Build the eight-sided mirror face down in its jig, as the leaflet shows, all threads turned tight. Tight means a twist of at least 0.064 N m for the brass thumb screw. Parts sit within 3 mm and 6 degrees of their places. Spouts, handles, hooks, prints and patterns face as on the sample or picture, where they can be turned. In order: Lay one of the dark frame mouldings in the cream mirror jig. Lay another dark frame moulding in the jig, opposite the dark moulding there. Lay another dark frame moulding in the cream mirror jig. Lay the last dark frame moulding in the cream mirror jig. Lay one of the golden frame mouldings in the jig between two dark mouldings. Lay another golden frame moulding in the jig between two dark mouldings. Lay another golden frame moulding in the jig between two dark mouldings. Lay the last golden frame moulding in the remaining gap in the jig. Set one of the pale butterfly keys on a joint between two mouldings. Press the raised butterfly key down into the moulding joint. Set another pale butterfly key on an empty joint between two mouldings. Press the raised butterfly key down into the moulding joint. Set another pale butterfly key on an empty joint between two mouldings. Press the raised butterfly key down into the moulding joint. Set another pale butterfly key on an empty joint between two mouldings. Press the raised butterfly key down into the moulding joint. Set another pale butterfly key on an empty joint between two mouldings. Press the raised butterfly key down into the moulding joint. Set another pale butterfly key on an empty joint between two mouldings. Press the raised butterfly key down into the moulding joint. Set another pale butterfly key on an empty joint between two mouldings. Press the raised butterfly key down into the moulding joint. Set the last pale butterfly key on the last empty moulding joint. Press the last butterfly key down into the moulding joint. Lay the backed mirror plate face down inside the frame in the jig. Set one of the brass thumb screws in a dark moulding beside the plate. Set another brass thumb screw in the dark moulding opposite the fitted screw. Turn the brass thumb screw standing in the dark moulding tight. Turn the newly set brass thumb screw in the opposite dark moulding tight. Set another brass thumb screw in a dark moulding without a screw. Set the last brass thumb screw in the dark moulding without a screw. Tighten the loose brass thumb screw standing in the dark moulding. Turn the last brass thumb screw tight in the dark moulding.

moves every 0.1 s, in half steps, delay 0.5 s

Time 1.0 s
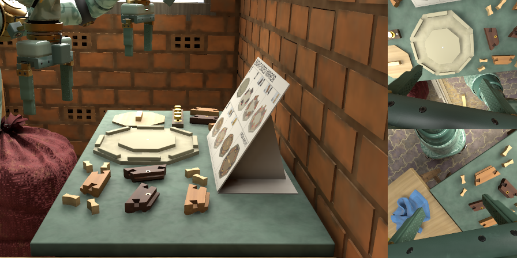C517 R429563471500600500532500595110e408497402 L461549568501600499467500406110e413524614

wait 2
R500502500e500498500 L500502500e494490501
Re500494502 Le491478504
Re500490502 Le487470505
Re499490502 Le487466505
Re499488502 Le487464505
R498500500e499490502 L498498500e489466505
R498498500e498490500 Le490470502
Re498492500 Le494478501
R500498500e500496500 L500496500e496486501
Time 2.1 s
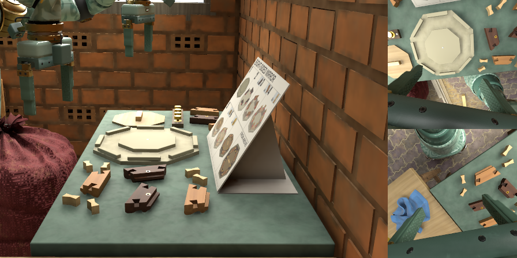C517 R429563471500600500532500595110e408495402 L461549568500600499467500406110e411518615

L500498500
hold
hold
hold
hold
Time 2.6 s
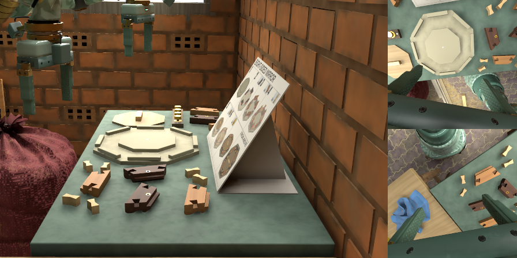C517 R429563471500600500532500595110e407493403 L461549568500600499467500406110e409511615

B500503500
B500509499
B500515498
B500522498
B501528498
B501533497
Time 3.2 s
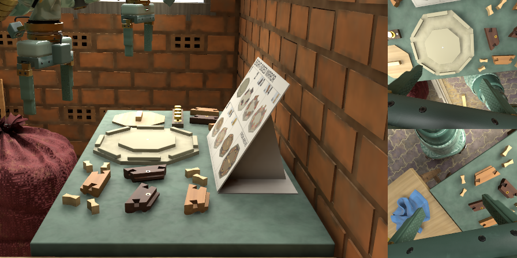C517 R429563471500600500532500595110e408493403 L461549568500600499467500406110e409511616

B501537496
B501542496
B501545496
B500548496
B501550496
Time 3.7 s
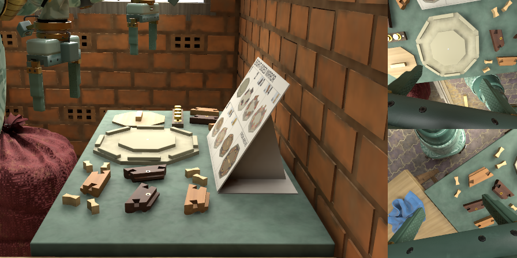C517 R432563480500600500533500594110e411493414 L465549577501600499466500406110e414511627

B501551496
B501551495
B501551495
B501549495
B501547496
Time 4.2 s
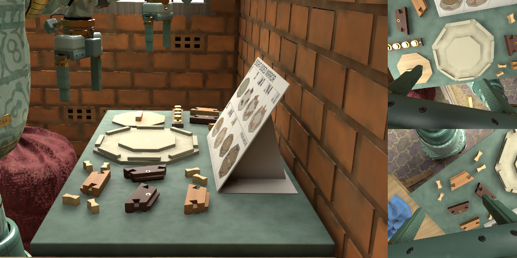C517 R440563501500600500534500594110e418493436 L474549597500600499465500406110e424511648

B501544496
B501540497
B500536497
B500531497
B500525497
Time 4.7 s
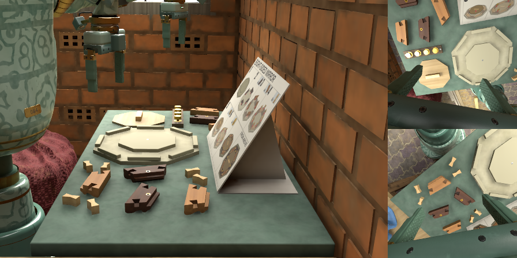C517 R450563524500600500536500593110e426493459 L486549620500600499463499407110e436511672

B501519498
B501513499
hold
hold
hold
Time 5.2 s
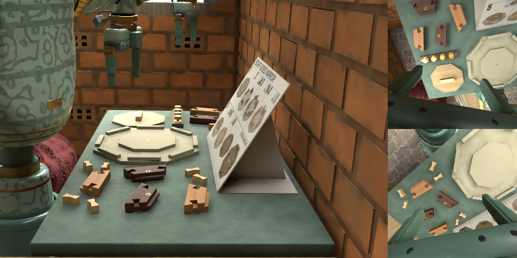C517 R457563542500600500537500593110e432493475 L494549637500600499462499407110e444511688

hold
hold
R502506491500490500460 L507510504500508500460
R503516479500478500460 L516520504500514500460
R506524466500468500460 L524530506500520500460
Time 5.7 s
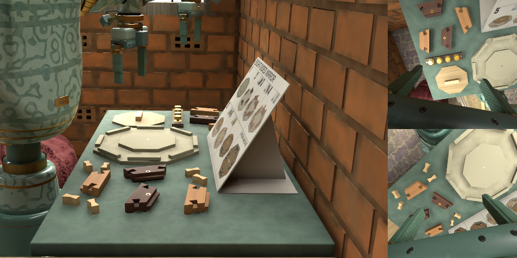C517 R459563545500600500537500593110e433493478 L496549640500600499462499407110e446511690

R510528458500464500482 L532538510500524500477
R511532456500462500500 L535544514500526500500
R511536454500462500500 L536544513500526500500
R510536452500462500500 L536546511502524500500
R510536452500462498500 L536546511501524498500
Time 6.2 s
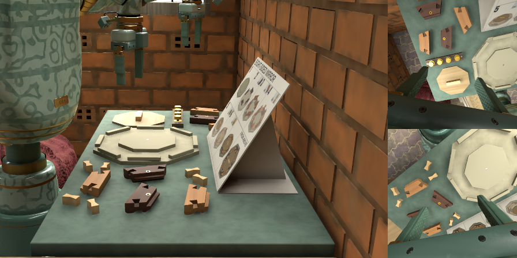C517 R459565542500600500527500596070e433497475 L498552641500600499456499410070e447513690

R510534452500464498500 L536546513500524498500
R510534452500464500500 L536544513500526500500
R510536452498462500500 L536546513500526500500
R510536452498462500500 L538546511500524498500
R511534454500462498500 L538546511500524498500
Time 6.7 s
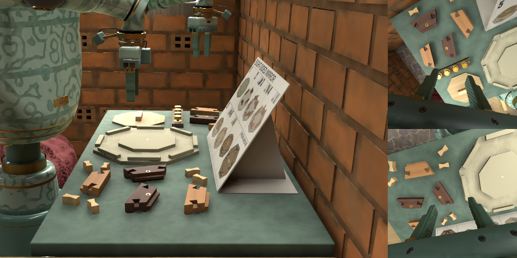C517 R462575530500600500492500600060e428508465 L508564644500600500437499423051e451520687

R511534454500462498500 L536544513502526500500
R512536451500462500500 L536544513502526500500
R512536451500462500500 L538546513501524498500
R510536452500462500500 L538546511500524498500
R510534452500462498500 L536544511500524500500
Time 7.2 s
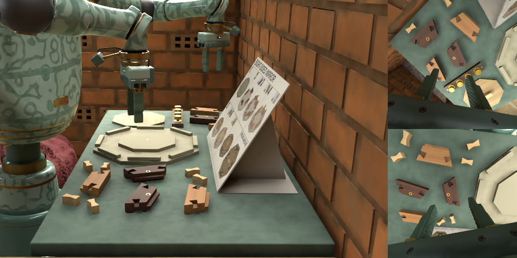C517 R465584517500600500459500591060e423518458 L518576647500600499421499439051e455529682

R510534452500462498500 L536544513500526500500
R510536452500462500500 L538544513501526498500
R510536452498462500500 L538546513501524498500
R510536452498462499500 L538544511500524498500
R511532454500464498500 L536542511500524498500
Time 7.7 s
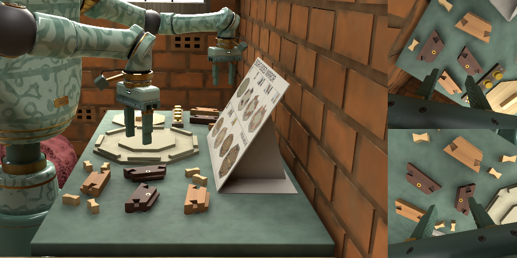C517 R468594504500600500430500572060e417527453 L528589650499600499409499459051e460539674

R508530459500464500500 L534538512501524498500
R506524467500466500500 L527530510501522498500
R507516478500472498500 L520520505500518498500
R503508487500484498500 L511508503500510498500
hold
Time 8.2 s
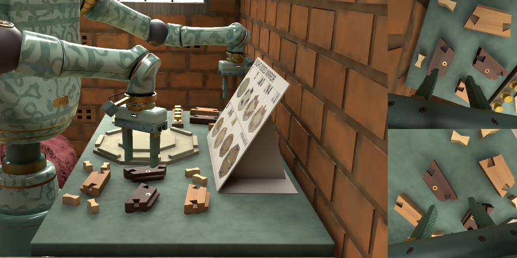C517 R471604491500600499410500543060e412533451 L538601654499600499402499481051e467545663

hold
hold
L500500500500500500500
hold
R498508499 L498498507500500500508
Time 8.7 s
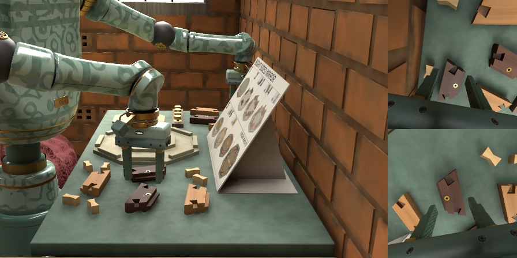C517 R473609485500600500402500521060e410536451 L543607655500600499400500497051e471545656

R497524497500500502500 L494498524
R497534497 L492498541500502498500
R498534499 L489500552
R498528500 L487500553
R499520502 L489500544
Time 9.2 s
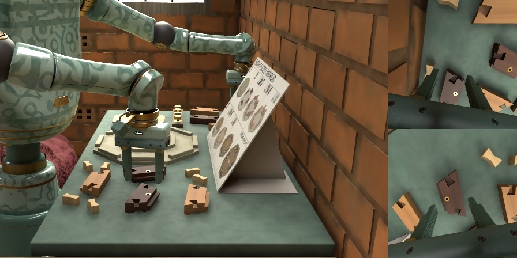C517 R473609485500600499402500522060e410536451 L543607655500600499400500497055e471545657

R500512500 L495498530
L497500513
hold
hold
hold
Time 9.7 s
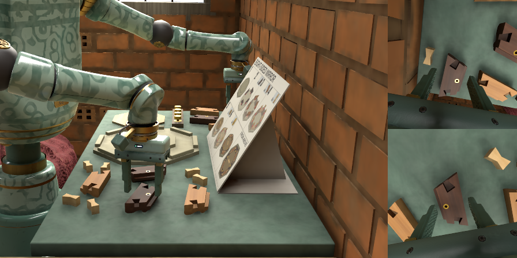C517 R472617484499600500402499521060e410540453 L541608667501600499400501498059e468544661

L500498500
R498500500500500500460
R498500500500500500460
R500498500500500500460
R500498500500500500490
R500496500500500500490
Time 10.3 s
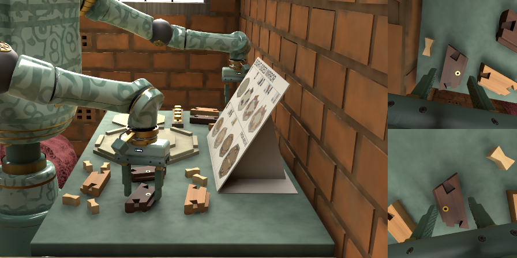C517 R472618484499600500402499521060e410541453 L541608669501600499400501497059e468543662

R498484500500500500490
R499468502
R495460512500498500500
R490460525500496500500
R481468548500494500500
R474478567500494500500
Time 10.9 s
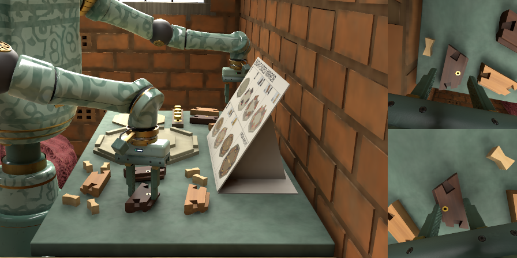C517 R472617484499600500402499521042e410540453 L541608669501600499400501497059e468543662

R467488587500492500500
R463492598500492500500
R461496605500492502500
R460498607500494502500
R458500610500494502500
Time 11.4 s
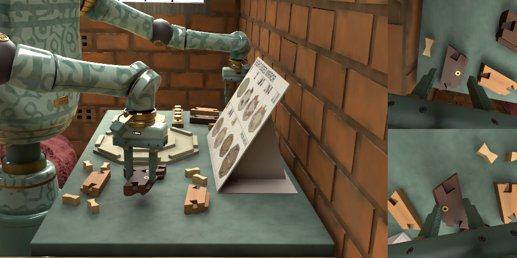C517 R469609492500600500402500519042e411536452 L541608669501600499400501497059e468543662

R458500610500492500500
R458500610500492500500
R460500607502492500500
R460498607502492501500
R460498607500492502500e534516582
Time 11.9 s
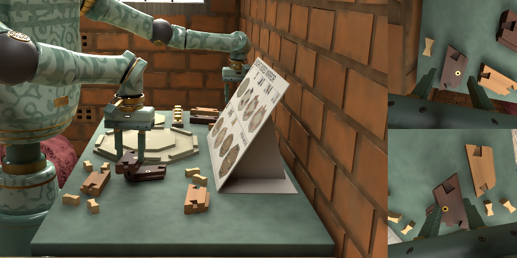C517 R460607518500600499401500512042e420538461 L541608669501600499400501497059e468543662

R460500609500494500500
R460500607502494500500
R460500601502492500500
R464498592502492500500
R472498575500494500500
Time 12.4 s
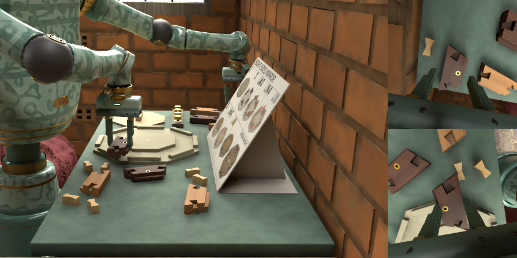C517 R449607547499600499400499505042e431541481 L541608669501600499400501497059e468543662

R479498555500496500500
R489498528
R496498509502498500500
hold
R500500498
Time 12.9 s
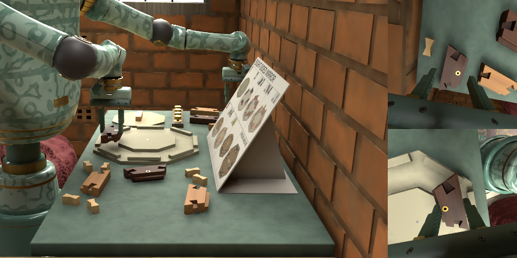C517 R439607574500600499400500499042e436543504 L541608669501600499400501497059e468543662

hold
hold
R498512500 L497514505500502500500
R499526502 L498530509
R499530502 L498536507
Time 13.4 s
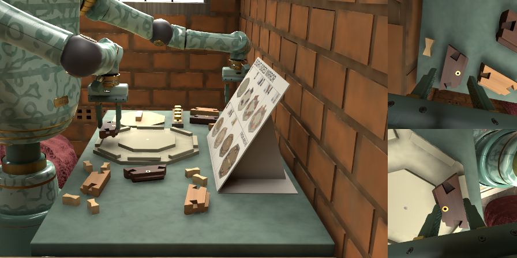C517 R437607579500600500400500497042e436543507 L541608669501600499400501497059e468543662

R498524500502500500500 L499532502
R498520499 L500524498
R498516499 L500514500
R498508500
R498504500 L500502500
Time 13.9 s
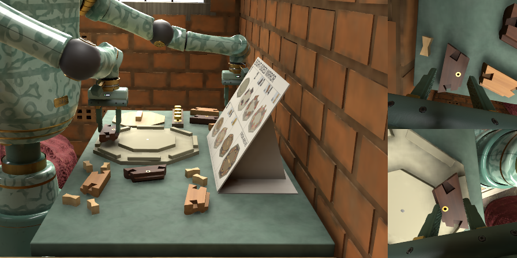C517 R437612579500600500400500497042e434546508 L540613670501600499400501498059e470544659

L500500500
hold
hold
hold
R498504500500500500512 L500498500500500500460
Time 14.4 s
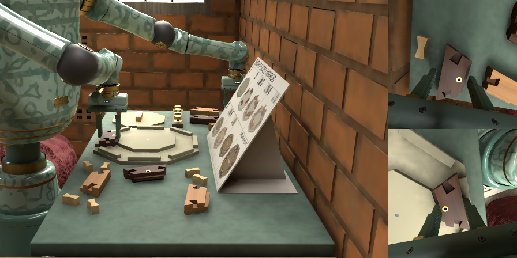C517 R437615579500600500400500497042e433548507 L540617670501600499400501498059e471545657

R498502500 L500498500500500500460
R498500500 L498500500500500500460
R498496500
hold
R500494500 L500496500
R500490500 L500484500
R500484498500502500500 L500468498
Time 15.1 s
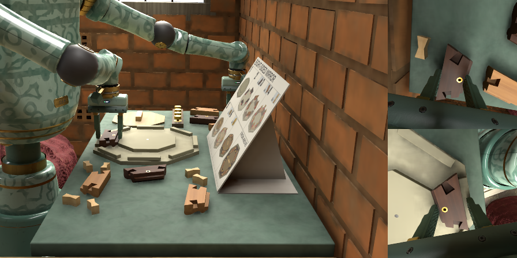C517 R437615579500600500400500497054e433548507 L540617670501600499400501498041e471545657

R502480491500508500500e504494491 L491456490
R508480483500518500500 L482450480
R515484471500528500500 L468456463
R522488457498534500500 L455466445
R527492445500536500500 L442482428
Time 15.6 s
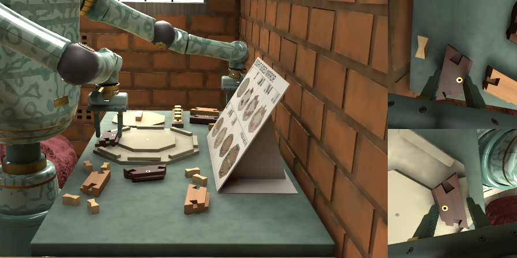C517 R437613579500600500400500497054e434547507 L541615670501600499400501498041e470544659

R534496438500538500500 L435490416
R537498435500538500500 L433496408
R539498434500538500500 L434500403
R538498432500538500500 L438502402
R536500433498536500500 L441500400
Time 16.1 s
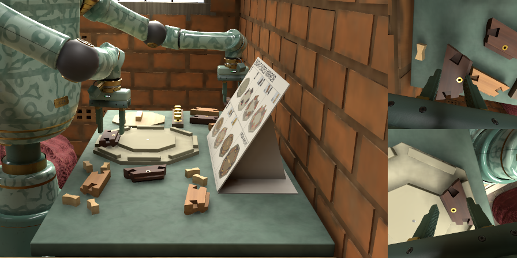C517 R441609572500600500402500519054e435544498 L533604661501600500400501498041e459545672

R536500431498536500500 L444500397
R538500432500536500500 L446500396
R538500432500538500500e480498456 L450500395e513532464
R536498433500538500500 L454500394
R536498433500536498500 L458500391500498500500
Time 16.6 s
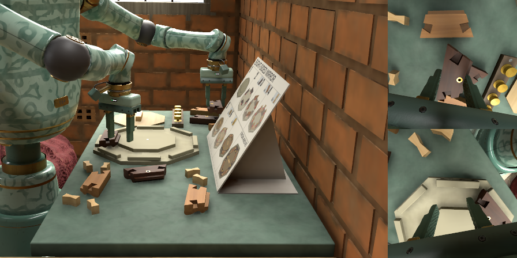C517 R451609555500600500414500551054e432541484 L516604637501600500400501498041e454546676

R536500433500536498500 L462500392
R535500437500538500500 L467500397
R533498442500536500500 L472498406
R525498454498532500500 L479498425e517522444
R518500466498526500500 L484498444
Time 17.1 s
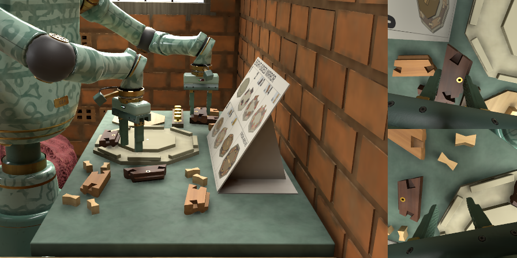C517 R461609537500600500437499577054e427539472 L503604610501600499400501498041e458553666

R510500483500516500500 L491500471
hold
L500498500
hold
hold
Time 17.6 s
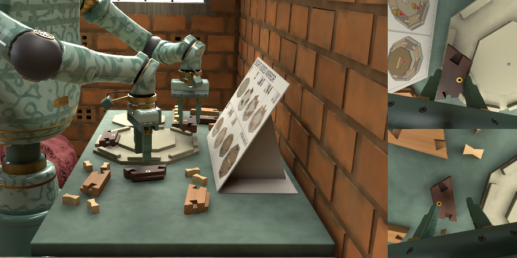C517 R469609522500600500464500593054e425537466 L496604586501600500400501497041e464559651

L498500500
hold
L496500501
hold
hold
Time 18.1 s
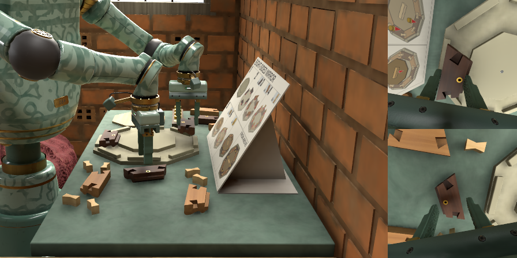C517 R470609520500600500468500595054e424537466 L495604583501600499400501497041e465559650

hold
R500498498 L500498498
R497498495500502500500 L500498494500502500500 B500500503
R493498489 L499500488 B500501506
R490500486500504500500 L498500484500504500500 B501502509
R487500483500504500500 L496498478500504500500 B501503511
R484500479500506500500 L497498472500506500500 B501503513
R483500473500506500500 L498498468500506498500 B501503516
